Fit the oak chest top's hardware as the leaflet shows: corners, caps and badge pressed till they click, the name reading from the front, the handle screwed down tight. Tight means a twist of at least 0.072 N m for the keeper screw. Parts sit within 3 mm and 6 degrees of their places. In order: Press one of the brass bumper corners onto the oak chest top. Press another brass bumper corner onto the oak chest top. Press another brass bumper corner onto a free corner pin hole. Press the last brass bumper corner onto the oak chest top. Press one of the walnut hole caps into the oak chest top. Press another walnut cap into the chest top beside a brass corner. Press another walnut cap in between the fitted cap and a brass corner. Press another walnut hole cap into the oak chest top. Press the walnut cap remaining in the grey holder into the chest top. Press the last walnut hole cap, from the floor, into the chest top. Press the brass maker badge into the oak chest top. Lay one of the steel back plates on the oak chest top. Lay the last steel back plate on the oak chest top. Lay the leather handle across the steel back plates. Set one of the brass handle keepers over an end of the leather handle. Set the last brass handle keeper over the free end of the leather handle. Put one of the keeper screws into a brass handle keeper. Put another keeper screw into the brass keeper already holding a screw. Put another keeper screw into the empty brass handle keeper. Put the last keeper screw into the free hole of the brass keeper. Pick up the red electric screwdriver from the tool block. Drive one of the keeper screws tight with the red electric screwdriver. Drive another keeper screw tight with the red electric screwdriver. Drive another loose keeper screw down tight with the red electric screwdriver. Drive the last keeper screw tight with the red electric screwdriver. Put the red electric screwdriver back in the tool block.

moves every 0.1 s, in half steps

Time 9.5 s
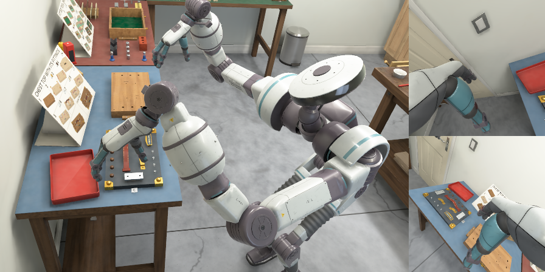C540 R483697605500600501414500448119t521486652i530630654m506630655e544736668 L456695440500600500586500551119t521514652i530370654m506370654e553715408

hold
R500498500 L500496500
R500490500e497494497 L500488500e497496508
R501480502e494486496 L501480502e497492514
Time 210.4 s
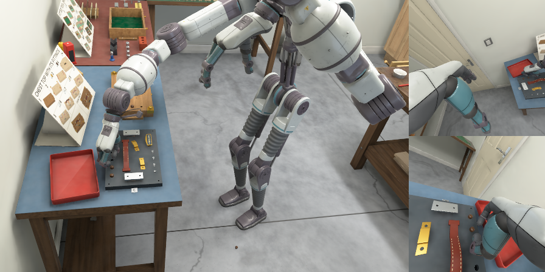C540 R428768516501600500467500406013t524534633i526582635m508555593e479690642 L525625463500600500586500551119t521514652i530370654m506370654e639640470

hold
R500502500
R501504497
R502508490
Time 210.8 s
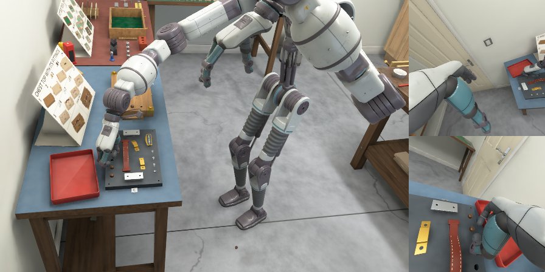C540 R428768516500600500467500406013t524534633i526582635m508555593e479690642 L525625463500600500586500551119t521514652i530370654m506370654e639640470

R505514485e507496480
R506518482e509498475
R503518486
R501520493
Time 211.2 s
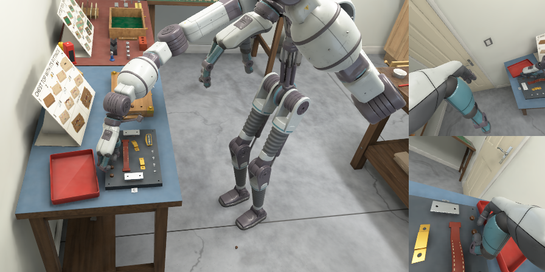C540 R428771513500600500467500406013t524534633i526582635m508555593e481690638 L525625463500600500586500551119t521514652i530370654m506370654e639640470

R501516497
hold
hold
R500500500
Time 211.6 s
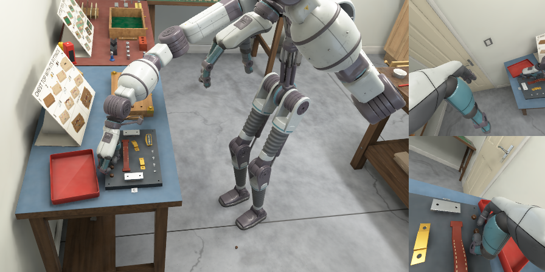C540 R428773513500600500467500406013t524534633i526582635m508555593e482691637 L525625463500600500586500551119t521514652i530370654m506370654e639640470

Rt500503500i500496500
Rt500505500i500495500
Ri500495500
Ri501495500
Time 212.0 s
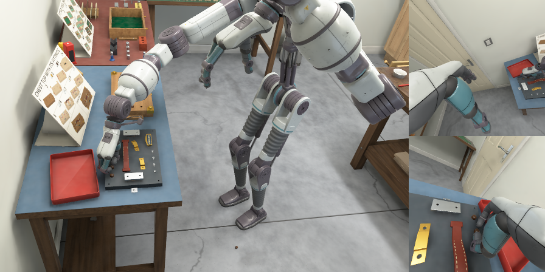C540 R429774513500600500467500406007t524539633i526577636m508555593e482691637 L525625463500600500586500551119t521514652i530370654m506370654e639640470

Ri501495500
Rt500501500i501495500
Rt500502500i500495500
Rt500504500i500495500
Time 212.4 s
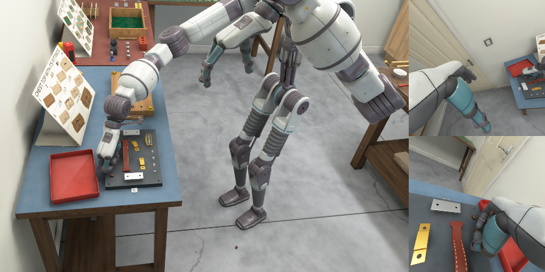C540 R428773513500600500467500406003t524540633i527572636m508555593e482691637 L525625463500600500586500551119t521514652i530370654m506370654e639640470

Rt500504500i501495500
Rt500500499i500499499
Rt500502498i500497497m500500498
Rt500503498i500497497m500499496
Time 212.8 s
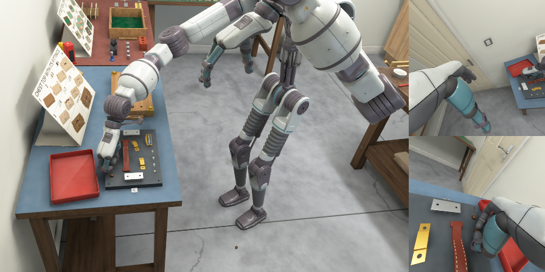C540 R429773513500600500467500406002t524540633i527570635m508555592e482691637 L525625463500600500586500551119t521514652i530370654m506370654e639640470

Rt501505498i501496498
R498496501t501505499m500500496
R498490501m500500496
R500484500m500500496
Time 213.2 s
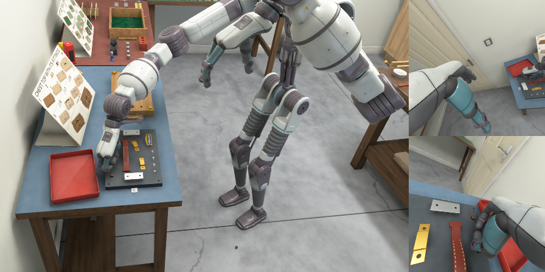C540 R428772513500600500467500406001t524541634i527570636m508554586e481690637 L525625463500600500586500551119t521514652i530370654m506370654e639640470

R502486499m500500496
hold
Rm500500497
Rm500501497
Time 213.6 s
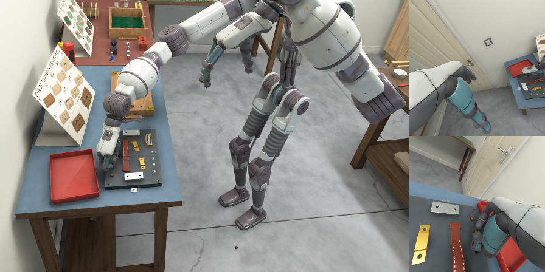C540 R428771513500600500467500406001t524541634i527570636m508554583e481690638 L525625463500600500586500551119t521514652i530370654m506370654e639640470

hold
R500490500
R500476504
R500456511
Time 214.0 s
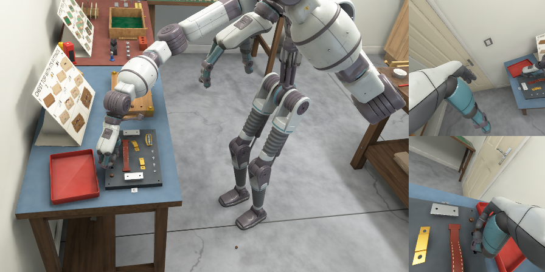C540 R429767513500600500467500406002t524541634i527570636m508555581e480689639 L525625463500600500586500551119t521514652i530370654m506370654e639640470

R501436519
R503432533500502500500
R507444553502506499500e466478575
R513468573501510497500e470488589
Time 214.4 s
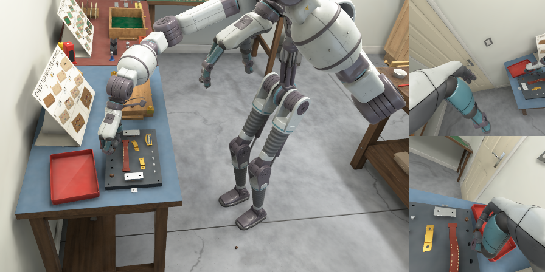C540 R430755522499600500464500407002t524541634i527570636m508555581e474685651 L525625463500600500586500551119t521514652i530370654m506370654e639640470

R513486583501512497500
R513498588499514498500
R514504590501514497500
R513502588501514497500
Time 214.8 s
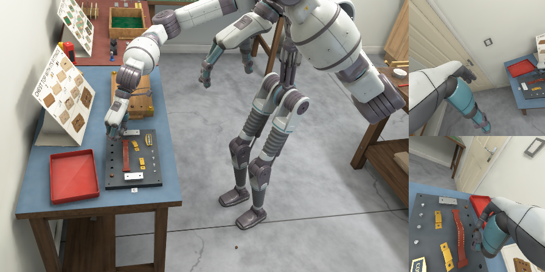C540 R433754540500600500455499411002t524541634i527570636m508555581e470686671 L525625463500600500586500551119t521514652i530370654m506370654e639640470

R514500585502514499500
R515502587502512499500e499498587
R515502587501512497500e501496586
R513502588501514497500e507496584
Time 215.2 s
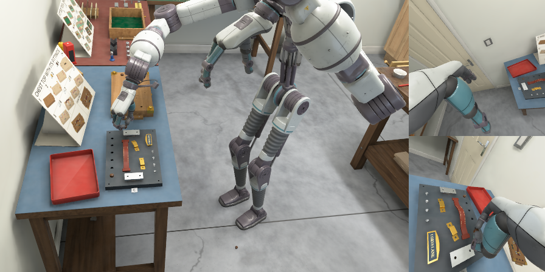C540 R436754559500600500446500416002t524541634i527570636m508555581e470686690 L525625463500600500586500551119t521514652i530370654m506370654e639640470

R513502588500514500500
R514500585500512500500
R515502587501512497500
R515502587501514497500
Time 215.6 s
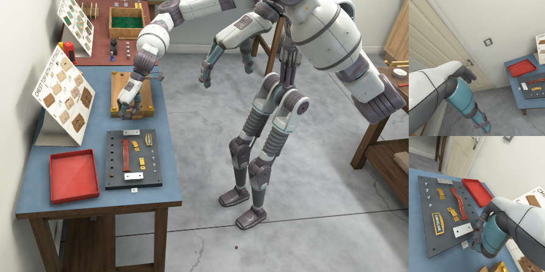C540 R439754575500600499439499421002t524541634i527570636m508555581e474686708 L525625463500600500586500551119t521514652i530370654m506370654e639640470

R513502588502514499500
R515502587502512499500e518482575
R514502585502512499500e520478574
R514502585502514499500e524480572
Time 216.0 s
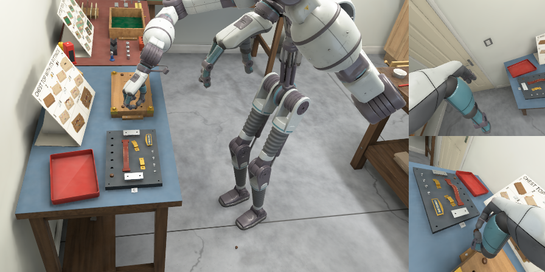C540 R442754596500600500431499428002t524541634i527570636m508555581e478683725 L525625463500600500586500551119t521514652i530370654m506370654e639640470

R514502585502514499500e526480572
R513506577501512497500
R508512562500510500500
R508524544500506500500
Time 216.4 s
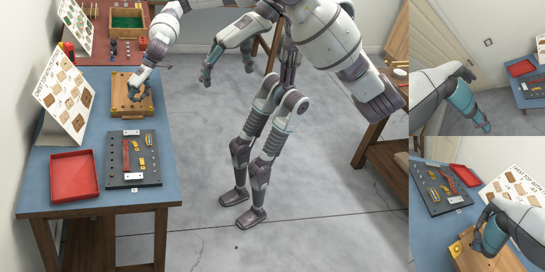C540 R445755610500600500425500433002t524541634i527570636m508555581e483680739 L525625463500600500586500551119t521514652i530370654m506370654e639640470

R505536533
R504540524
R502536514
R501526508
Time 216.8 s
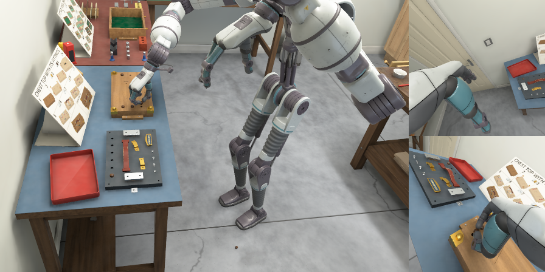C540 R446763615500600500425500434002t524541634i527570636m508555581e486681742 L525625463500600500586500551119t521514652i530370654m506370654e639640470

hold
hold
hold
R500502500502500499500
hold
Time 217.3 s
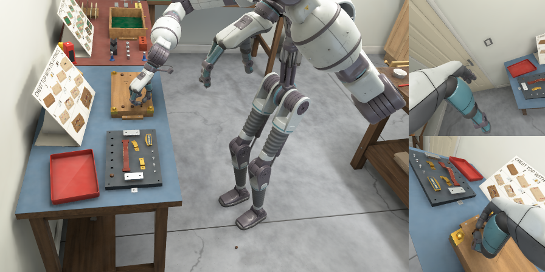C540 R446764616500600500425500434002t524541634i527570636m508555581e486681742 L525625463500600500586500551119t521514652i530370654m506370654e639640470

R500504500501500497500t501505497i500497499
R500504500503500497500
R500502500503500497500
R499502498503500497500
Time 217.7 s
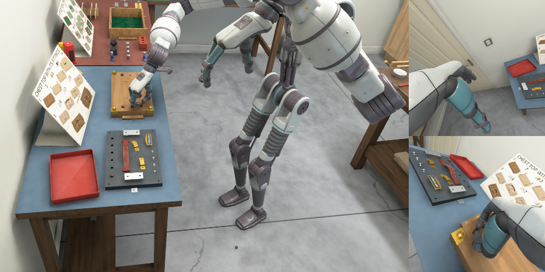C540 R446765616502600502425503434001t524541633i527571636m508555581e486681741 L525625463500600500586500551119t521514652i530370654m506370654e639640470

hold
R498502501503500497500t501503498
R498502501t500502499m500500502
R498502501503500497500m500500503
